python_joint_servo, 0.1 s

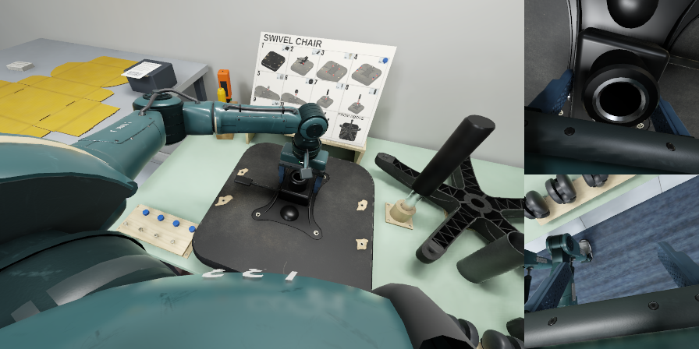R joints 86 105 -81 130 -86 93 -154, 268 -422 251, -1 0 -100, 0 -100 0, 110. L joints 70 35 -84 89 74 -85 65, 492 162 107, 0 0 -100, -20 98 0, 88. Torso joints 261. Base. Head 32 48. Camera 97 42 587, 57 35 -74, 52 -85 0
right.servo_j([1.496, 1.826, -1.421, 2.271, -1.502, 1.627, -2.693])
right.gripper.move(0.110)
left.servo_j([1.226, 0.614, -1.458, 1.560, 1.286, -1.480, 1.142])
left.gripper.move(0.088)
torso.move(0.261)
base.move(0.000, 0.000, 0.000)
head.move(0.552, 0.837)

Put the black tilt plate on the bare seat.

right.servo_j([1.496, 1.829, -1.422, 2.272, -1.502, 1.625, -2.694])
left.servo_j([1.233, 0.614, -1.458, 1.571, 1.280, -1.487, 1.154])
left.gripper.move(0.078)
